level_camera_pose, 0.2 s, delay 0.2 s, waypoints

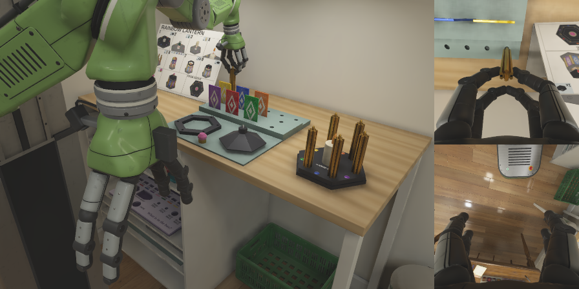R -89 276 320, 0 100 0, 45 0 89, 126, tips 18 -74 147, 18 74 147, -18 74 147, -18 -74 147. L 77 357 1336, 14 98 16, -75 0 66, 13, tips 18 14 146, 18 -15 146, -18 -5 142, -18 4 142. Base. Camera 501, 0 46 89, 100 -1 0
R478569330500600500545500589126t500500500i500500500m500500500r500500500 L519589584514598516425500566013t500500500i500500500m500500500r500500500 B500500500

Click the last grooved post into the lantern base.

L531572573513598516425500566000t500467480i500548465m500535473r500464472 B500500499
